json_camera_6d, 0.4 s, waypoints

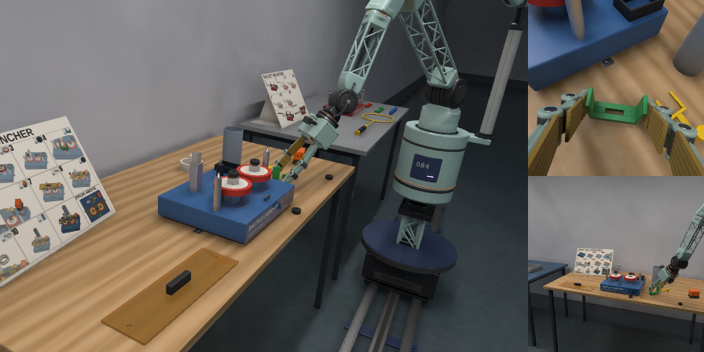R 66 -5 1505, -64 77 3, -40 -36 84, 80. Base. Camera 570, 9 -93 -36
{"arm": {"position": [0.066, -0.005, 1.505], "rotation": [-0.658, -0.524, -0.541, -0.401, -0.364, 0.841], "gripper": 0.080}, "base": [0.000, 0.000, 0.000]}

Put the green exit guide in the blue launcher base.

{"arm": {"position": [0.067, -0.108, 1.401], "rotation": [-0.705, -0.578, -0.411, -0.224, -0.369, 0.902], "gripper": 0.071}, "base": [0.000, 0.000, 0.000]}
